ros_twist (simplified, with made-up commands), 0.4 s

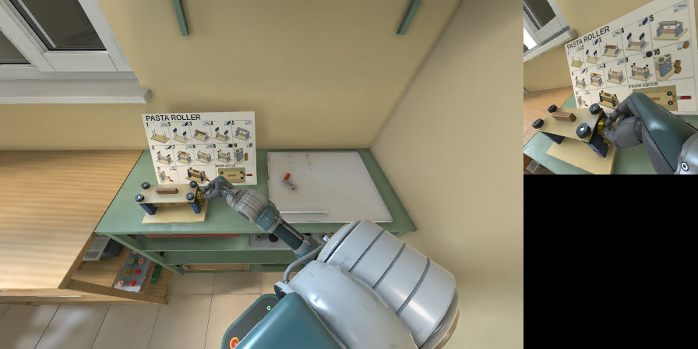R 510 -111 95, 51 67 -54, 80 -60 1, 0, tips 15 38 124, 17 55 125, 6 44 74, -10 40 66, -21 39 59. Base. Head -39 50. Camera 111 -52 619, 50 -40 -77, -63 -78 0

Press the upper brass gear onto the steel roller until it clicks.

twist: {linear: {x: 0.002, y: 0.001, z: -0.004}, angular: {x: 0.00, y: 0.00, z: 0.00}}
gripper: {position: 0.001}
thumb: {thumb_x: 0.000, thumb_y: 0.000, thumb_z: 0.000}
index: {index_x: 0.000, index_y: 0.000, index_z: 0.000}
middle: {middle_x: 0.000, middle_y: 0.000, middle_z: 0.000}
ring: {ring_x: 0.000, ring_y: 0.000, ring_z: 0.000}
little: {little_x: 0.000, little_y: 0.000, little_z: 0.000}
cmd_vel: {linear: {x: 0.000, y: 0.000}, angular: {z: 0.000}}
head: {pan: 0.00, tilt: 0.00}
